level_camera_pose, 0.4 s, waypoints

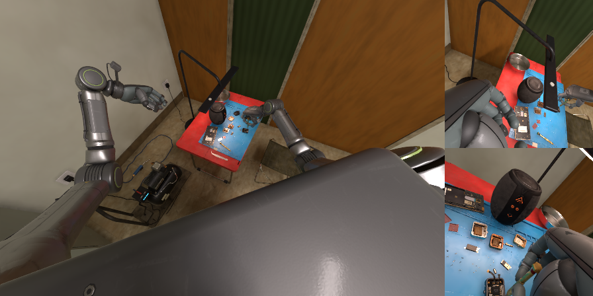R 167 744 634, 1 100 0, -68 0 73, 0, tips 21 43 127, 23 65 129, 8 54 74, -12 51 67, -26 50 60. L -252 464 487, 74 59 -31, -7 -38 -92, 10, tips 21 -36 128, 21 -76 130, 7 -52 88, -12 -48 79, -25 -47 71. Camera 804, 0 85 52, 100 0 0
R542686409501600500432500573000t500500500i500500500m500500500r500500500l500500500 L437616372574559469493462408010t500500500i500500500m500500500r500500500l500500500

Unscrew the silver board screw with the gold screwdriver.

R541686408500600500405500530000t501508496i501491495m500499501
